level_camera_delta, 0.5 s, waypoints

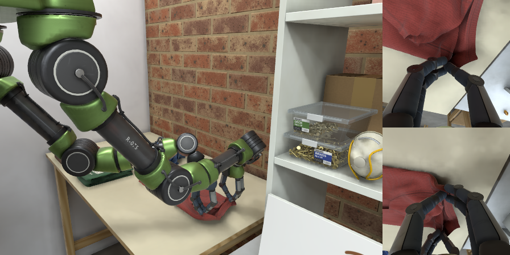R 148 539 960, 0 100 2, 79 1 -62, 0, tips 0 -8 145, 12 5 147, -12 4 147. L 42 539 870, 0 100 0, 83 0 -56, 0, tips 0 4 145, 12 -7 146, -12 -4 146. Base. Camera 587, 0 27 96, 100 0 0

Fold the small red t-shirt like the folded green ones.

R480468527507503501500t500531480i500475485m500475485 L474467523499497500500t500470479i500526486m500523487 B500500500
